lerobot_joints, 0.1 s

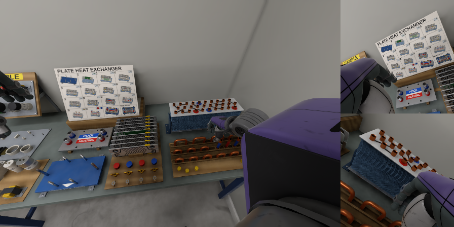R joints -18 39 25 142 28 -82 35, 296 -355 164, 0 0 -100, 94 -34 0, 30, tips 15 24 125, 24 68 126, 6 69 125, -10 41 66. L joints 123 58 -80 127 -99 92 -111, 408 167 444, 0 -1 -100, -100 0 0, 96, tips 15 12 123, 21 -106 124, 4 -106 125, -13 -107 122. Torso joints 518. Base. Head -27 44. Camera 102 -37 609, 64 -33 -70, -46 -89 0
{"right_j1.pos": -18.4, "right_j2.pos": 39.2, "right_j3.pos": 24.9, "right_j4.pos": 141.5, "right_j5.pos": 27.7, "right_j6.pos": -81.9, "right_j7.pos": 35.3, "right_grip.pos": 31, "right_thumb_x.pos": 15.1, "right_thumb_y.pos": 23.7, "right_thumb_z.pos": 124.5, "right_index_x.pos": 23.8, "right_index_y.pos": 68.2, "right_index_z.pos": 125.6, "right_middle_x.pos": 6.0, "right_middle_y.pos": 68.9, "right_middle_z.pos": 125.4, "right_ring_x.pos": -10.1, "right_ring_y.pos": 40.5, "right_ring_z.pos": 65.9, "left_j1.pos": 123.3, "left_j2.pos": 57.6, "left_j3.pos": -80.5, "left_j4.pos": 127.2, "left_j5.pos": -99.5, "left_j6.pos": 91.5, "left_j7.pos": -111.2, "left_grip.pos": 100, "left_thumb_x.pos": 15.1, "left_thumb_y.pos": 12.0, "left_thumb_z.pos": 123.1, "left_index_x.pos": 21.1, "left_index_y.pos": -105.7, "left_index_z.pos": 124.2, "left_middle_x.pos": 4.0, "left_middle_y.pos": -106.2, "left_middle_z.pos": 125.3, "left_ring_x.pos": -12.5, "left_ring_y.pos": -106.9, "left_ring_z.pos": 121.6, "t1.pos": 517.7, "forward.pos": 0.0, "left.pos": 0.0, "turn_left.pos": 0.0, "pan.pos": -27.1, "tilt.pos": 44.1}

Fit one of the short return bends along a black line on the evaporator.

{"right_j1.pos": -21.3, "right_j2.pos": 36.0, "right_j3.pos": 22.4, "right_j4.pos": 140.8, "right_j5.pos": 23.2, "right_j6.pos": -77.7, "right_j7.pos": 34.6, "right_grip.pos": 25, "right_thumb_x.pos": 15.1, "right_thumb_y.pos": 25.8, "right_thumb_z.pos": 124.5, "right_index_x.pos": 23.8, "right_index_y.pos": 67.2, "right_index_z.pos": 125.6, "right_middle_x.pos": 6.0, "right_middle_y.pos": 67.9, "right_middle_z.pos": 125.4, "right_ring_x.pos": -10.1, "right_ring_y.pos": 39.5, "right_ring_z.pos": 65.9, "left_j1.pos": 123.4, "left_j2.pos": 57.5, "left_j3.pos": -80.5, "left_j4.pos": 126.9, "left_j5.pos": -99.5, "left_j6.pos": 91.7, "left_j7.pos": -111.4, "left_grip.pos": 100, "left_thumb_x.pos": 15.1, "left_thumb_y.pos": 12.0, "left_thumb_z.pos": 123.1, "left_index_x.pos": 21.1, "left_index_y.pos": -105.7, "left_index_z.pos": 124.2, "left_middle_x.pos": 4.0, "left_middle_y.pos": -106.2, "left_middle_z.pos": 125.3, "left_ring_x.pos": -12.5, "left_ring_y.pos": -106.9, "left_ring_z.pos": 121.6, "t1.pos": 517.7, "forward.pos": -0.2, "left.pos": 0.1, "turn_left.pos": 0.0, "pan.pos": -27.1, "tilt.pos": 44.1}
